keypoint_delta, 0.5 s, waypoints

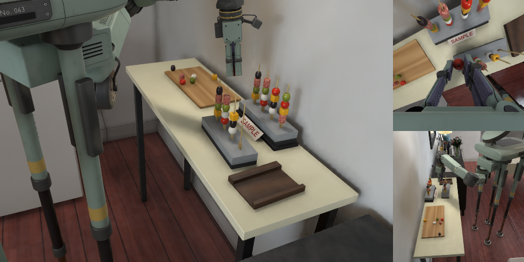R 125 387 992, 14 99 1, -1 1 -100, 23. Base. Camera 598, 2 53 85, 100 -4 0

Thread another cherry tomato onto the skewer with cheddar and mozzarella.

R490474389486500501510499514
